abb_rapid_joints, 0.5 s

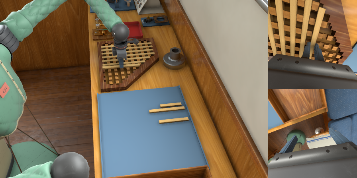R joints 7 105 7 111 109 -97 22, 568 -609 1074, 0 0 -100, 0 -100 0, 110. L joints 112 56 -112 119 99 -81 67, 666 257 883, -1 0 -100, 11 -99 0, 15. Torso joints 510. Base. Camera 706 -942 1871, 2 71 -70, 100 -2 0
T_ROB_R: MoveAbsJ [6.7,105.4,7.4,111.0,109.4,-97.0,22.3], vmax, fine, tool0;
T_ROB_R: g_MoveTo 110.0;
T_ROB_L: MoveAbsJ [111.7,55.7,-112.1,119.1,99.0,-80.9,66.8], vmax, fine, tool0;
T_ROB_L: g_MoveTo 14.7;
Set_torso [509.9];
Set_base [0.0,0.0,0.0];

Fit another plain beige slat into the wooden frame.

T_ROB_L: MoveAbsJ [111.3,55.7,-112.1,118.8,98.7,-80.4,66.6], vmax, fine, tool0;
T_ROB_L: g_MoveTo 0.0;
